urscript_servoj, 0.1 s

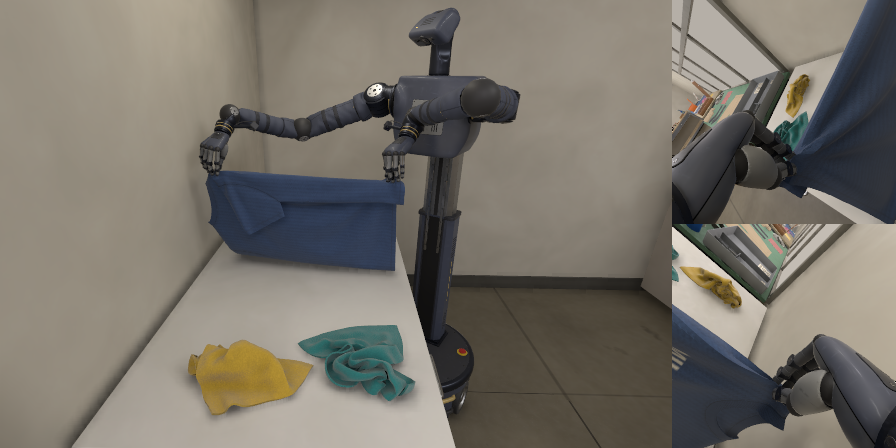R joints 46 56 -17 63 79 -67 -45, 632 -532 1169, 21 -4 -98, 87 46 17, 0, tips 14 37 125, 22 53 126, 3 51 127, -12 47 122, -27 49 109. L joints 98 8 -104 138 51 -104 120, 355 -6 1169, 15 8 -99, -98 13 -14, 0, tips 15 -37 125, 22 -52 126, 4 -52 127, -13 -47 122, -28 -49 110. Torso joints 884. Base. Camera 1410 540 1487, -75 -54 -38, -59 81 0
servoj([0.8002, 0.9789, -0.2896, 1.1000, 1.3722, -1.1701, -0.7936]) # right
rq_move(255) # right
set_thumb([0.014, 0.037, 0.125]) # right
set_index([0.022, 0.053, 0.126]) # right
set_middle([0.003, 0.051, 0.127]) # right
set_ring([-0.012, 0.047, 0.122]) # right
set_little([-0.027, 0.049, 0.109]) # right
servoj([1.7125, 0.1440, -1.8110, 2.4033, 0.8827, -1.8232, 2.0934]) # left
rq_move(255) # left
set_thumb([0.015, -0.037, 0.125]) # left
set_index([0.022, -0.052, 0.126]) # left
set_middle([0.004, -0.052, 0.127]) # left
set_ring([-0.013, -0.047, 0.122]) # left
set_little([-0.028, -0.049, 0.110]) # left
set_torso([0.884])
set_base([0.000, 0.000, 0.0000])

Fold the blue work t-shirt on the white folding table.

servoj([0.7866, 1.0321, -0.2442, 1.1649, 1.4009, -1.1818, -0.7078]) # right
set_thumb([0.020, 0.073, 0.106]) # right
set_index([0.020, 0.032, 0.116]) # right
set_middle([0.005, 0.036, 0.119]) # right
set_little([-0.028, 0.049, 0.109]) # right
servoj([1.8086, 0.2179, -1.7474, 2.4158, 0.9385, -1.7711, 1.9723]) # left
set_thumb([0.022, -0.084, 0.096]) # left
set_index([0.018, -0.024, 0.111]) # left
set_middle([0.005, -0.038, 0.118]) # left
set_ring([-0.012, -0.047, 0.122]) # left
set_base([0.000, 0.000, 0.0005])
